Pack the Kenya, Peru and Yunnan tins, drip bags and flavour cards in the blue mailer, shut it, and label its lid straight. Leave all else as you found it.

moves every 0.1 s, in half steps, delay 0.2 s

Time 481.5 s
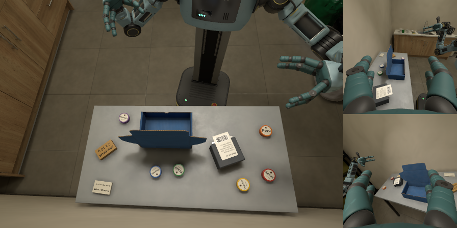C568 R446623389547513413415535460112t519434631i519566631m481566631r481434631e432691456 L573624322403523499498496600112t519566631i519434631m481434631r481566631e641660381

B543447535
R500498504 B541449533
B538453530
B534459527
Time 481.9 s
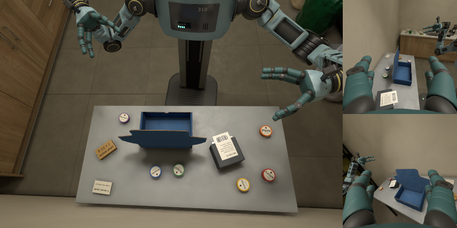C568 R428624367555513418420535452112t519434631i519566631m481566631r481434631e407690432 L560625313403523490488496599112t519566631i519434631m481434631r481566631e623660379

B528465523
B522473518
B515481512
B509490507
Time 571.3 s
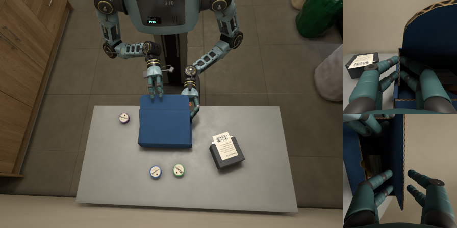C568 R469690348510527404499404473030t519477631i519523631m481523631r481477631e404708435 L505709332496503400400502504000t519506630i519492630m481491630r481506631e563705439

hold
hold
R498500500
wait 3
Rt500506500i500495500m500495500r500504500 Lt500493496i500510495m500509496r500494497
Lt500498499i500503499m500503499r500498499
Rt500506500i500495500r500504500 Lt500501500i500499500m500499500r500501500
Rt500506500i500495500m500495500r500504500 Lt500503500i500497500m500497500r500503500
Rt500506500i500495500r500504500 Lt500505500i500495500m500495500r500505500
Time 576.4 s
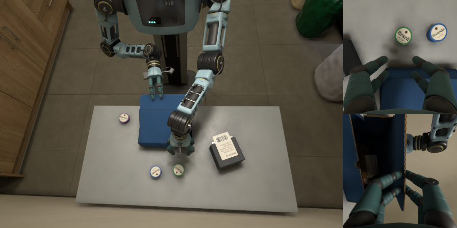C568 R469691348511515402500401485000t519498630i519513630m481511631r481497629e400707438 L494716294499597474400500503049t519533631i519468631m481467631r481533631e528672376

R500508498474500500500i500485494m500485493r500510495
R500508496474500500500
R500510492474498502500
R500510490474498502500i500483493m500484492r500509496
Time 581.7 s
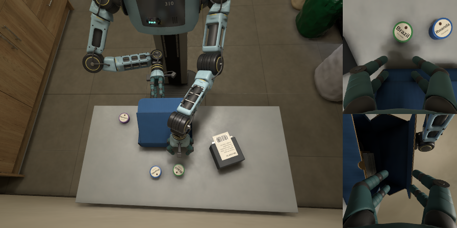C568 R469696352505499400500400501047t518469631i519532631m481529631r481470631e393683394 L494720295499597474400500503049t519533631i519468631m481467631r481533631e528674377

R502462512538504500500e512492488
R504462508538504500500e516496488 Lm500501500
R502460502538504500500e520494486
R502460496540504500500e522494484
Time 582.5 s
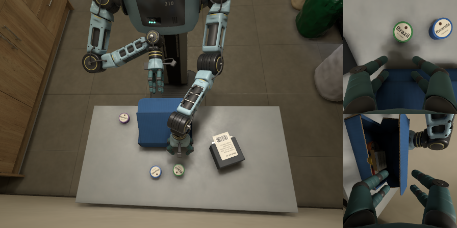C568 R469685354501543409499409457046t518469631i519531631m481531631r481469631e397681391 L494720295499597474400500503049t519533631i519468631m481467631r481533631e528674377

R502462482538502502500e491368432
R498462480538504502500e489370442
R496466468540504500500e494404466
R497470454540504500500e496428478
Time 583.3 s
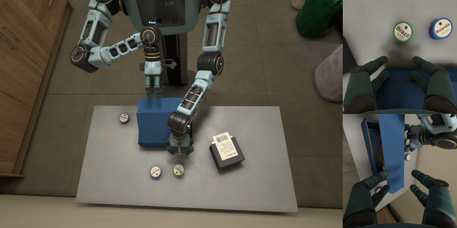C568 R469675344497577436498436423046t518469631i519531631m481531631r481469631e399656378 L494720295499597474400500503049t519533631i519468631m481467631r481533631e528674377

R497496450518500498500 Lm500500499
R498498474
hold
Lr500499501
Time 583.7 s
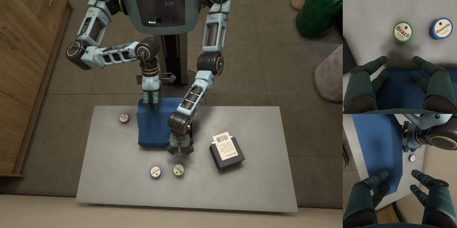C568 R469674331498588452497452413046t518469631i519531631m481531631r481469631e400648376 L494720295499597474400500503049t519533631i519468631m481467631r481533631e528674377

hold
hold
R500514518500498500500 Lr500499500
R500528532 Lm500499501
R498544538
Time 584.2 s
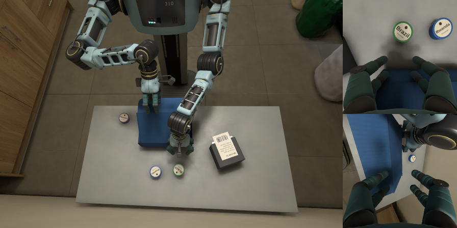C568 R469674330498588453497453412046t518469631i519531631m481531631r481469631e400648376 L494720295499597474400500503049t519533631i519468631m481467630r481533632e528674377

R498554534500498502500
R500558522
R500558510
R500556496498500500500
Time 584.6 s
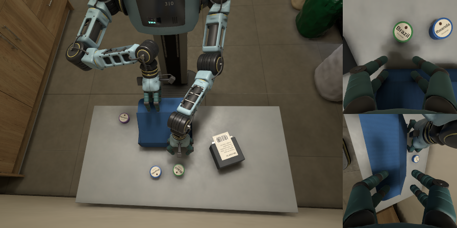C568 R469680335499588452498452412046t518469631i519531631m481531631r481469631e398652377 L494720295499597474400500503049t519533631i519467631m481466631r481533632e528674377

R500556488496500500500 Lm500501500r500500499
R500556486494500500500t501499500
R500556488
R500556496496500500500
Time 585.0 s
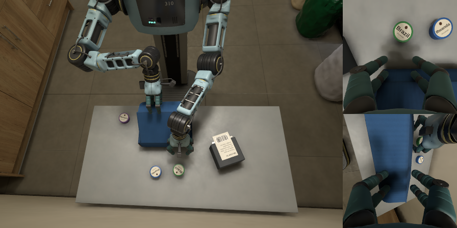C568 R469689335499588452498452412046t518469631i519531631m481531631r481469631e397656379 L494720295499597474400500503049t519533631i519467631m481466631r481533631e528674377

R500554502t500501500e494518508
R500552506496500500500
R500550508
R500548514496500500500
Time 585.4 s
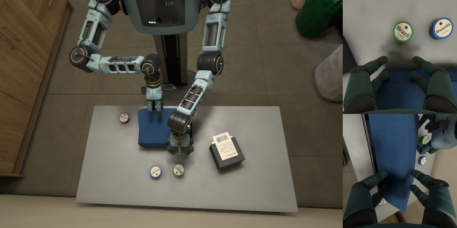C568 R468698334499587450498450413047t519468631i519531631m481531631r481469631e396660380 L494720295499597474400500503049t519533631i519468631m481467631r481533631e528674377

R500544516 Lr500500501
R500534518502500500500
R500524516508500500500t500502500
R500518514512500500500
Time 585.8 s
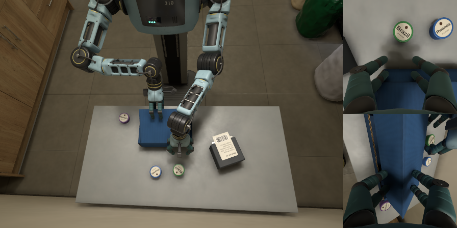C568 R468706336498586449498449414047t519468631i519532631m481531631r481469631e395663381 L494720295499597474400500503049t519533631i519468631m481467631r481533631e528674377

R500518512516500500500i500497499m500497499
R500522514518500500500t500503499i500489498m500489498r500507499
R500530516520500500500t500504499i500485498m500485498r500509499
R500540518518500500500i500485499m500485499
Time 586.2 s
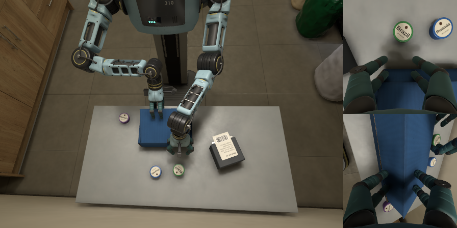C568 R469708338499588453498453412051t519470631i519537631m481537631r481469631e395664382 L494720295499597474400500503049t519533631i519468631m481467631r481533631e528674377

R500552520516500500500r500505499
R500562520 Lm500500499
R500498496500500500500 L500500500500500500500
R500498494 L500502498r500500499
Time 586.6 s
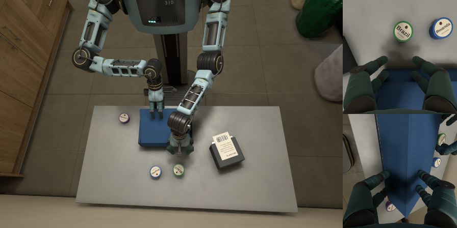C568 R469709339499590456497456410054t519473630i519543630m481543630r481476630e395665382 L494720295499597474400500503049t519533631i519468631m481467631r481533631e528673377

hold
Ri500482499m500482499
Rt500502500i500485499 Lm500500501
R500506506m500485499r500505499
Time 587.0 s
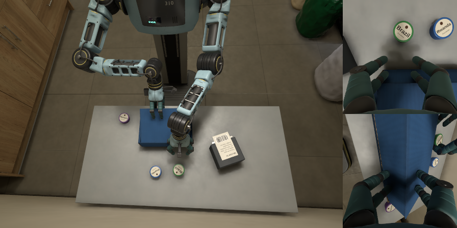C568 R469709339499589454497454411051t519472630i519539631m481539631r481473630e395665382 L494720295499597475400500502049t519533631i519468631m481467630r481533631e528674377

R500504504
hold
R500502504 Lr500500501
R500502504
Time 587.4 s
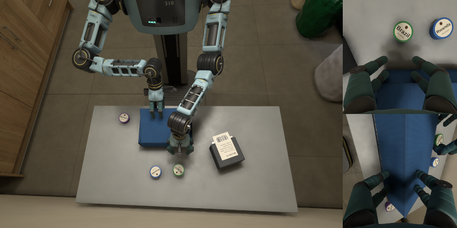C568 R469708339499589455497455411050t519472630i519538631m481539631r481473630e395665382 L494720295499597474400500503049t519533631i519467631m481467631r481533631e528674377

R500500502
R500500502
R500498502
R500498502m500488499
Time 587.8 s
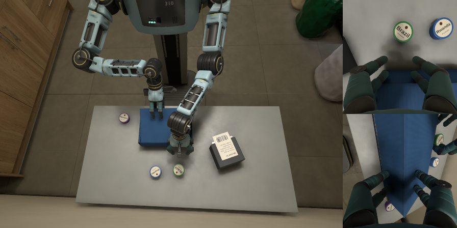C568 R469708338499590455497455411049t519472630i519537631m481537631r481473630e395665382 L494720295499597474400500503049t519533631i519468631m481467631r481533631e528674377

R500498502r500504500
R500498502i500489499
R500496498t500501500i500492499m500491499r500502500
R500492494502500500500t500499500i500494499m500493499r500501500
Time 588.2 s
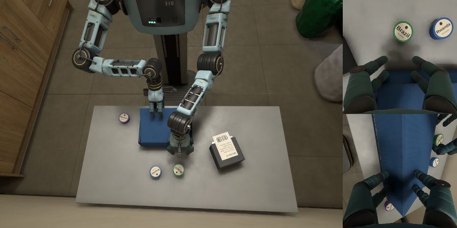C568 R469707338499590456497456410046t519472631i519535631m481535631r481473630e396665382 L494720295499597474400500503049t519533631i519468631m481467631r481533632e528674377

R500490490504498500500t500498500i500495499m500495499r500499500
R500490486506498500500i500497500m500497500
R500494486506498502500t500499500i500499500m500499500r500499500
R500498486506500500500t500501500m500498500r500502500
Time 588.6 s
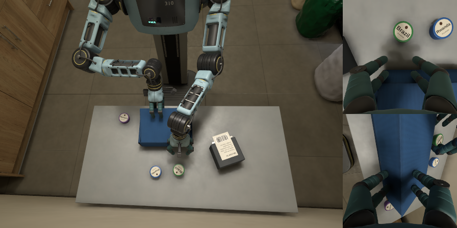C568 R469707337499590457498457410046t519470631i519532631m481532631r481470631e396664382 L494720295499597474400500503049t519533631i519467631m481467631r481533632e528674377

R500500488506500500500t500504500i500497500m500496500r500506499 Lr500501499
R500502488506500500500t500506499i500492499m500492499r500510498
R502506490506500500500i500493499
R502514494t500506499
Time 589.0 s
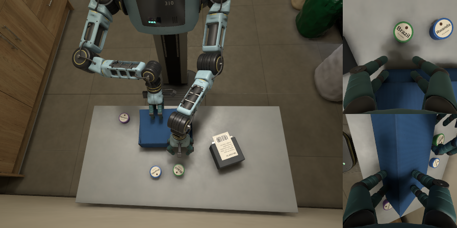C568 R468706335499592461498461408047t519467631i519530631m481530631r481468631e397663381 L494720294499597474400500502049t519533631i519468631m481467631r481532631e528674377

R500518500t500504500i500498500m500498500r500506499 Lr500502500
R500522504502500500500t500503500i500501501m500501501r500504500
R500520506504500500500t500502500i500503501m500503501r500503500
R500518508t500501500i500504501m500503501r500502500
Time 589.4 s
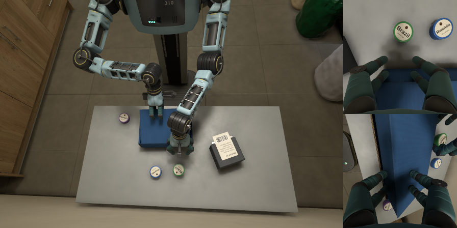C568 R468707335499593463498463407041t519469631i519526630m481526630r481470631e398664381 L494720295499597474400500502049t519533631i519468631m481467631r481532631e528674377

R500512506m500503501r500502500
Lr500502501
Rt500501500m500502500r500501500
R500504502502500500500i500501500
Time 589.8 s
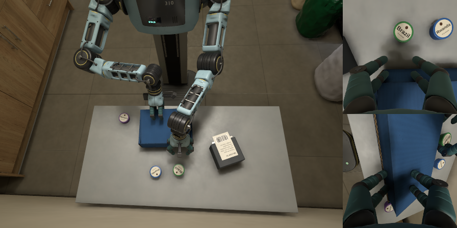C568 R469710336499593464499464407045t519468631i519529631m481529631r481469631e397665381 L494720295499597474400500502049t519533631i519467631m481467631r481533631e528674377

hold
Ri500501500
R500502502
R500502508502498500500
R500504512500496500500t500498500i500501500m500501500r500498500
R500508516t500496500i500503500m500503500r500496500
R500512518t500495500i500503500m500503500r500495500
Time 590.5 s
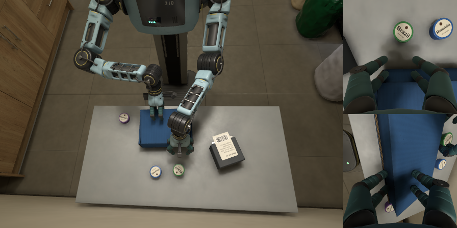C568 R469710336499594465499465406046t519469631i519531631m481531631r481470631e397665381 L494720295499597474400500503049t519533631i519468631m481467631r481533631e528674377

R500516518t500497500m500502500e496504504
R500520516500500500500e496504504
R500522514i500498500e496504504
R500524512498500500500i500497500m500498500 Lr500501500
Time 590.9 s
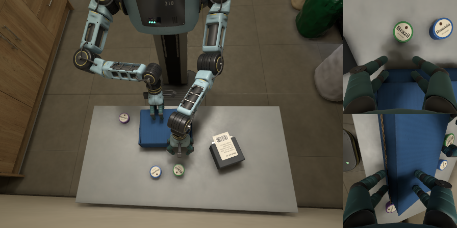C568 R468711338500593464500464407056t519464631i519537631m481537631r481466631e396666382 L494720295499597474400500503049t519533631i519468631m481467631r481533631e528674377

R500526508i500496500
R500526508m500497500
R500526508i500495500
R500522506498500500500m500496500
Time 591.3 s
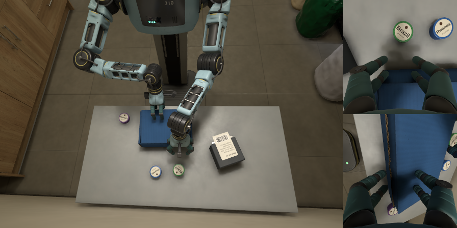C568 R468715340500593463500463407057t519464631i519538631m481537631r481465631e396667383 L494720295499597474400500503049t519533631i519467631m481467631r481534631e528674377

R500520504i500495500 Lr500500499
R500516504i500495500m500496500
Ri500495500
Ri500494500
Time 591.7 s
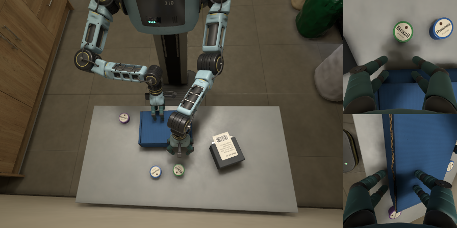C568 R468719340500593462500462407056t519464631i519537631m481536631r481465631e396668384 L494720295499597474400500503049t519533631i519467631m481467631r481534631e528674377

R500502502500500500500m500497500
Rm500497500 Lr500500501
hold
R500500504i500495499 Lt500498500i500502500m500503499r500498500
R500486506 L502484500t500488500i500511500m500512500r500488500
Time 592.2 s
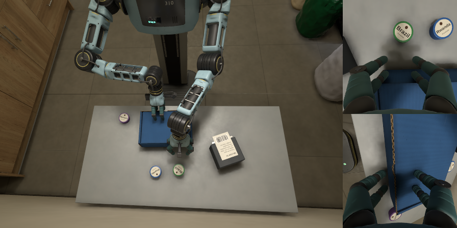C568 R468720340500592461500461408055t519464631i519535631m481535631r481465631e395669384 L494720295499597474400500503049t519533631i519467631m481467631r481534631e528674377

R500464508 L502466498i500511500
R500446504500494500500i500498500m500499500 L504448500498502496500t500498500i500503500m500503500r500496500
R498440500498484498500i500503500m500502500r500499500 L508440506496506490500t500495499i500510498m500509498r500491498
R496448494496472496500i500504501 L516444514490512482500t500499500i500501500m500502500r500499500
R492460488494462494500 L526454524488518474500t500495499i500507498m500508498r500493498
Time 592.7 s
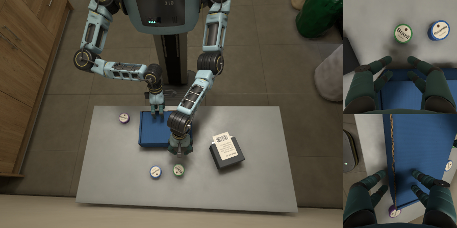C568 R468716341500592462501462408051t519464631i519531630m481533631r481465631e395668383 L494716294500597474400500503031t519523631i519476631m481476631r481524631e528672377

R490470482494456492500i500503500m500502500 L532466530484524468500t500500501i500499501m500499501r500501501
R488476478492452492500e454478517 L538472534484526464500t500498500i500503500m500503500r500497500
R488480476492450492500i500501500 L540478536484526462500t500501501i500498501m500497501r500501501
R486480476492450492500 L540482536484524462500
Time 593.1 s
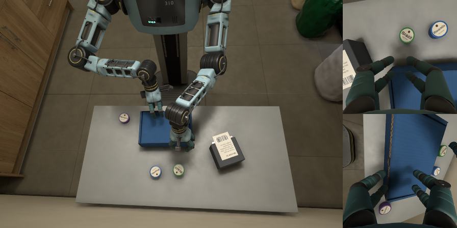C568 R467709339510591460516459410055t519464631i519535631m481535631r481464631e390664385 L498708297509594467401513511023t519520631i519481630m481482630r481520630e533675378

R486482474492452492500 L542486536484524464500t500501500
R486484474492452494500 L542488536484524464500m500499500
R486488474494452494500 L544492538484526464500
R486488474494450494500 L544494538484526462500
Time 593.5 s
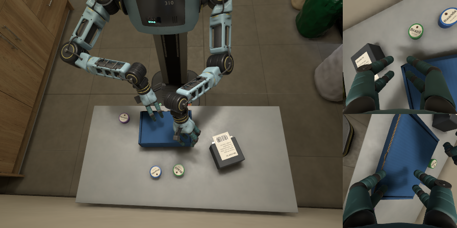C568 R466705335525589461539454420056t519464631i519536631m481536631r481464631e382661388 L504704302522587456409535523025t519521631i519479631m481479631r481520631e541680381

R486490474492450492500 L544496538484526464500e566510521
R486492474492450492500 L544498536484524464500e568504523
R486494474492450492500 L546500533484524464500
R486494472492450494500 L546502533484526464500
